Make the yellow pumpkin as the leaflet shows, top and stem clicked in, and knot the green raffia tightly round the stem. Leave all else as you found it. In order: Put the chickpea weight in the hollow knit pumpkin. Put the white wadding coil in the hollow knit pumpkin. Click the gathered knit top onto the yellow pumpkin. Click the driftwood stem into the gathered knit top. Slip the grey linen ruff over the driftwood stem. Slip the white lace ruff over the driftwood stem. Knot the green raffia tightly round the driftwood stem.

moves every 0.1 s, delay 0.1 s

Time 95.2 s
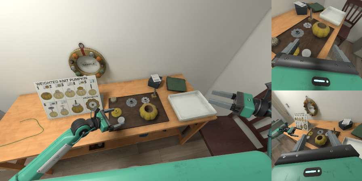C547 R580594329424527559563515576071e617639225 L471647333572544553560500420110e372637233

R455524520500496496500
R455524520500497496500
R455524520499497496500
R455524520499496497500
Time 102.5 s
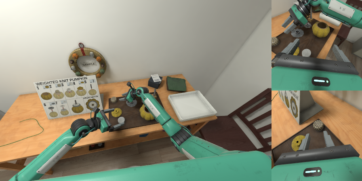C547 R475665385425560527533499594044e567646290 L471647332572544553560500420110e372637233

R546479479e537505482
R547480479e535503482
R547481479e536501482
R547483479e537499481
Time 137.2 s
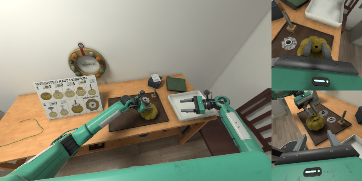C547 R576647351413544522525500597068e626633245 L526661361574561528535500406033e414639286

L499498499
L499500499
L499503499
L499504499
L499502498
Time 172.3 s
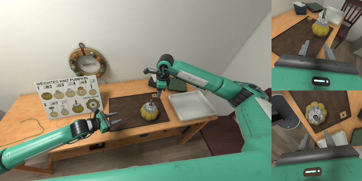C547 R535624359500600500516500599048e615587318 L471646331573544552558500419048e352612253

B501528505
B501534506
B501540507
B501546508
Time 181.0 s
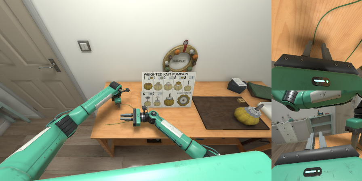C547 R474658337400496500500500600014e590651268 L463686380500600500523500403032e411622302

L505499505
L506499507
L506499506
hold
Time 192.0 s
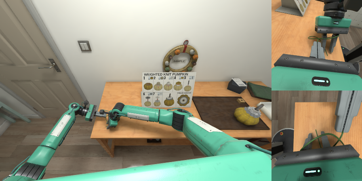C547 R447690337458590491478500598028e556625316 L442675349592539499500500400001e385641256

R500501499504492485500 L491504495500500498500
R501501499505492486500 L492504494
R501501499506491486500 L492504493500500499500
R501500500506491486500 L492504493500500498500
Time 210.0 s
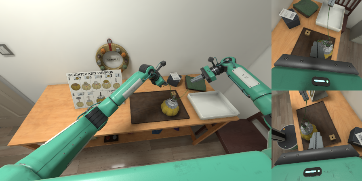C547 R599625387426567505507500600001e639591290 L553627383571567521528500404001e448616309

R506519502 L484524503
R509524503 L479531504
R512528501 L473534501
R514529497 L470530495
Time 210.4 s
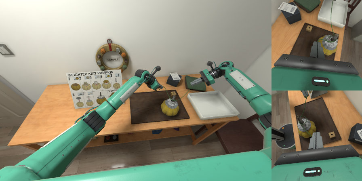C547 R603633388426567505507500600001e637593291 L546638384571567521528500404001e445620306

R517526492 L467526488
R519521487 L467520481
R521516482 L467514475e472521480
R521512479 L469510470e473520478
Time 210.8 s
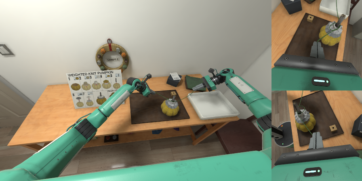C547 R612645383426567505507500600001e638597289 L531649378571567521528501404001e430631297

R520509477 L473507468e473517478
R518506477 L477505467e475515479
R517504479 L480505469e479513480
R515503483 L483504473
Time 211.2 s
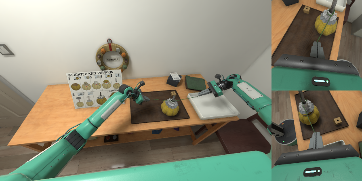C547 R620649375426567505507500600001e642595281 L521652365571567521528501404001e418638287

R512502490 L485503482499501500500
R510501495 L487503490
L490501497
R504499499
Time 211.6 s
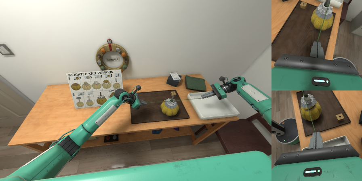C547 R624650372425566505507500600001e643595280 L517653360572567520527500404001e414640283

L495499500
hold
hold
hold
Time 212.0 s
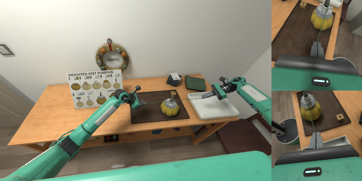C547 R624650372425566505507500600001e643595280 L517653360572567520527500404001e413640283

hold
hold
R501502499 L497504500
R497508498 L500512500
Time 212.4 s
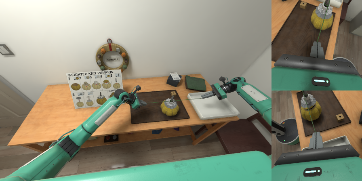C547 R623651372425566505507500600001e643595280 L517654360572567520527500404001e414640283

R489517496 L506523500
R481525495 L512532500
R475532494 L516540499
R473534494 L518542499
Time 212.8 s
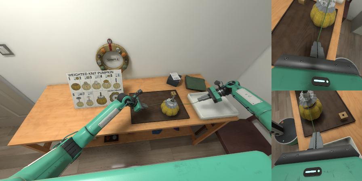C547 R617661371426567505507500600001e641600279 L522667360571567520527500404001e418643281

R474533494 L517541499e523507494
R477529495 L515537499
R484521496 L511527499
R489512497 L506516499
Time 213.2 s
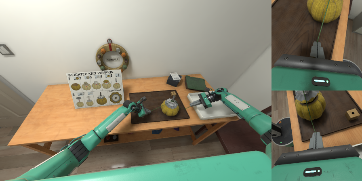C547 R608673369426567505507500600001e639605279 L528682360571567520527500404001e425645279

R495504497 L502506499
R497500498
L499499499
hold
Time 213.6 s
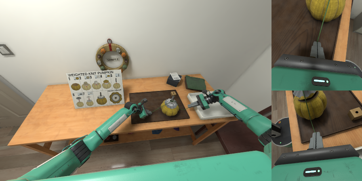C547 R606676369426567505507500600001e638607279 L529685360571567520527500404001e427645279

hold
R499499499500500500525 L499499499500500500525
hold
hold
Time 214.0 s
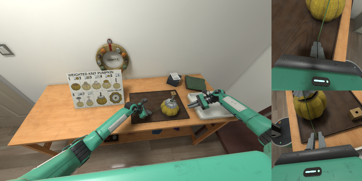C547 R606676369426567505507500600023e638607279 L529685360571567520527500404001e427645279

hold
hold
hold
hold
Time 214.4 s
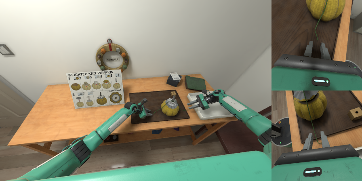C547 R606676369426567505507500600026e638607279 L529685360571567520527500404026e427645279

hold
R501496498 L498497498
R504492497501501501500 L495492496501499499500
R509485496501503502500 L491485493501497497500
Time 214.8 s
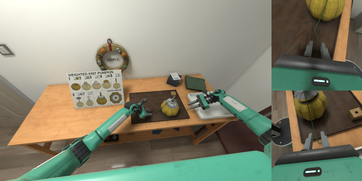C547 R607674369425566506508500600026e638606278 L528684359571567521528500404026e426645278

R516475493501505504500 L485475489502495495500
R522468490501507506500 L480468486502494495500
R524465489500507506500 L478466484502493494500
R522468491500506505500e514481487 L480468487502493494500
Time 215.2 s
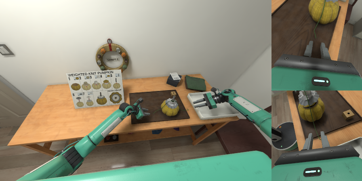C547 R616663365422561513517500599026e645599271 L521672355574561529536500407026e416648270

R515477494501504504500e509486492 L486478491502496496500
R509487497501503503500 L492487495501498498500
hold
R500498499 L499498498
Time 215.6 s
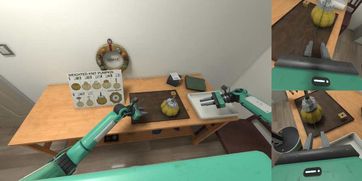C547 R621656364420557518521500598026e648595268 L517666352575558533541500409026e412649266

hold
L499499498
hold
hold
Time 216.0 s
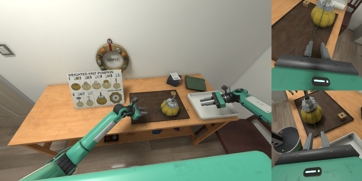C547 R621656364420557518521500598026e648595268 L517665352575558533540500409026e412649266

hold
hold
hold
hold
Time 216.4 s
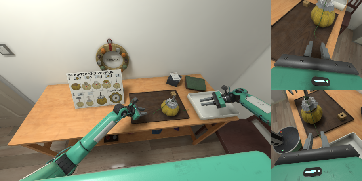C547 R621656364420557517521500598026e648595268 L517666352575558533540500409026e412649266

done
